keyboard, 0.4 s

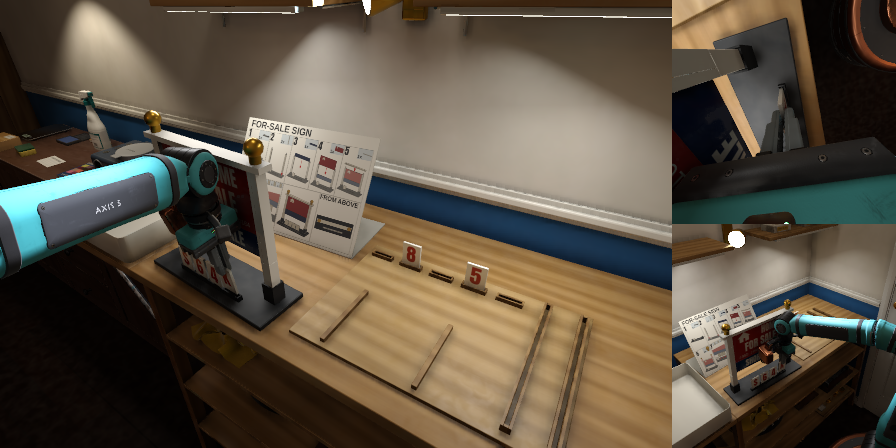R -251 500 666, 7 99 9, -61 12 -78, 5. Base. Camera 600, -2 52 85, 100 4 0

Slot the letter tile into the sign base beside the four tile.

> d2 f10 w2 k2 j1 x5
